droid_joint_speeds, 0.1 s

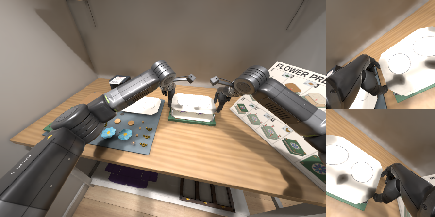R joints 87 50 -60 97 56 -85 52, 614 -273 79, 2 6 -100, 98 -18 0, 38, tips 12 11 124, 14 83 125, 6 44 73, -10 41 65, -21 39 58. L joints 95 7 -68 70 51 -80 50, 655 -45 80, -1 -6 -100, -99 17 0, 38, tips 12 -10 124, 14 -84 125, 6 -43 73, -10 -41 64, -22 -39 58. Torso joints 165. Base. Head 0 30. Camera 183 -2 431, 76 0 -65, 0 -100 0

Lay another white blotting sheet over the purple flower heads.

[-0.09, 0.01, -0.02, 0.00, -0.06, 0.09, 0.02, 0.61, 0.000, 0.000, 0.000, 0.000, 0.000, 0.000, 0.000, 0.000, 0.000, 0.000, 0.000, 0.000, 0.000, 0.000, 0.000, -0.09, 0.02, -0.02, 0.03, -0.06, 0.08, 0.03, 0.60, 0.000, 0.000, 0.000, 0.000, 0.000, 0.000, 0.000, 0.000, 0.000, 0.000, 0.000, 0.000, 0.000, 0.000, 0.000, 0.000, 0.000, 0.000, 0.00, 0.00, 0.00]
